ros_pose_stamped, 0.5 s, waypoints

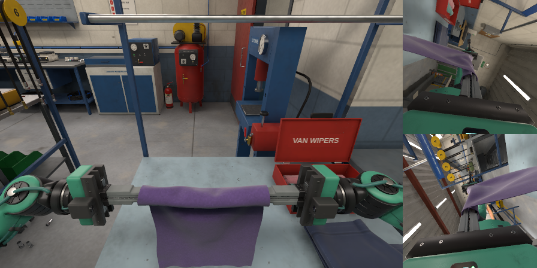R 395 -121 320, -1 100 0, -16 0 -99, 2. L 399 116 319, 1 -100 1, 16 1 99, 2. Base. Head 0 30. Camera 143 0 604, 86 0 -50, 0 -100 0
right_pose: {position: {x: 0.3950, y: -0.1209, z: 0.3205}, orientation: {x: -0.703, y: 0.054, z: 0.060, w: 0.706}}
right_gripper: {position: 0.0019}
left_pose: {position: {x: 0.3987, y: 0.1161, z: 0.3188}, orientation: {x: 0.701, y: 0.059, z: -0.054, w: 0.709}}
left_gripper: {position: 0.0019}
base: {forward: 0.0000, left: 0.0000, turn_left: 0.000}
head: {pan: -0.001, tilt: 0.525}

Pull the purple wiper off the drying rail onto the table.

right_pose: {position: {x: 0.3919, y: -0.1199, z: 0.3145}, orientation: {x: -0.703, y: 0.056, z: 0.065, w: 0.706}}
right_gripper: {position: 0.0000}
left_pose: {position: {x: 0.3951, y: 0.1179, z: 0.3132}, orientation: {x: 0.703, y: 0.062, z: -0.055, w: 0.707}}
left_gripper: {position: 0.0000}
base: {forward: 0.0000, left: 0.0001, turn_left: 0.000}
head: {pan: -0.001, tilt: 0.527}
